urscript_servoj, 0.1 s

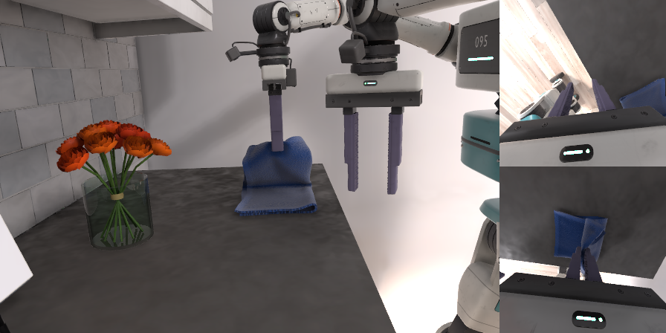R joints 114 2 -118 59 -55 81 48, 547 -19 123, 0 1 -100, 0 -100 -1, 9. L joints 113 54 -104 116 104 -88 -52, 400 232 102, 0 0 -100, 93 -38 0, 46. Torso joints 380. Camera 530 831 276, 9 -97 -23, -100 -8 -6
servoj([1.9916, 0.0374, -2.0549, 1.0319, -0.9546, 1.4181, 0.8405]) # right
rq_move(237) # right
servoj([1.9645, 0.9492, -1.8203, 2.0260, 1.8094, -1.5392, -0.9116]) # left
rq_move(163) # left
set_torso([0.380])

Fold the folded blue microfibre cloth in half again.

servoj([1.9223, -0.0600, -2.0638, 0.9473, -0.9723, 1.3924, 0.8609]) # right
rq_move(244) # right
